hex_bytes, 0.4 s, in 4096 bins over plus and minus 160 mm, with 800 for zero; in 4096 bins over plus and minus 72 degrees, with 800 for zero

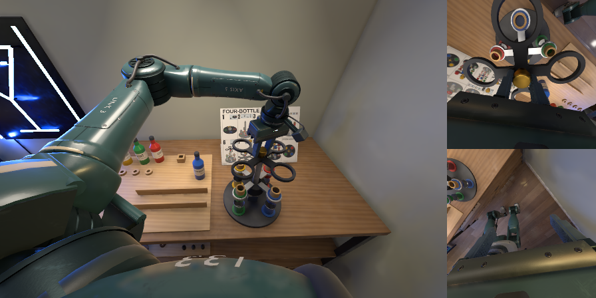R 381 138 19, 0 100 0, 87 0 -50, 110. L 122 319 367, -6 99 11, -92 -1 -39, 32. Base. Head 30 40. Camera 597, 0 64 77, 100 0 0

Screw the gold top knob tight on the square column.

8008008008008008000008107E48018BA800D47C80800800800800800
